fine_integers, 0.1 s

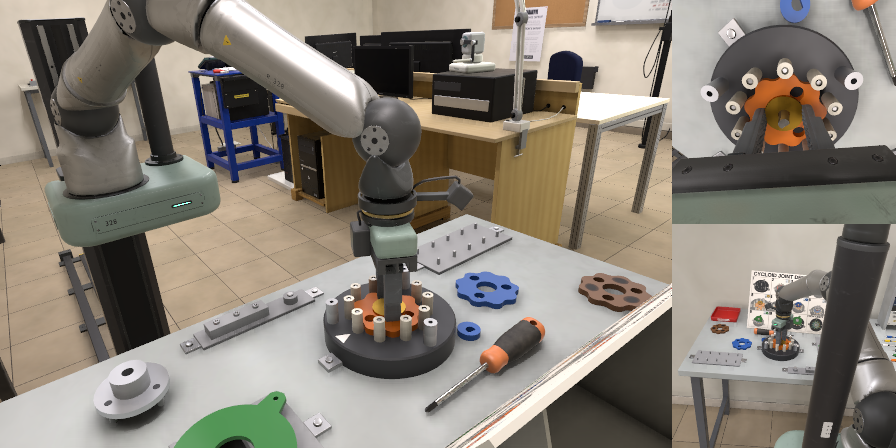R 674 216 52, 0 0 -100, 87 -50 0, 40. Base. Camera 1055 -118 389, -76 51 -40, 58 81 -6
67425,21640,5211,-27197,-15676,13,3965,0,0,0

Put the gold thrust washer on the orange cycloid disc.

67422,21624,5236,-27186,-15677,15,5465,-10,0,0
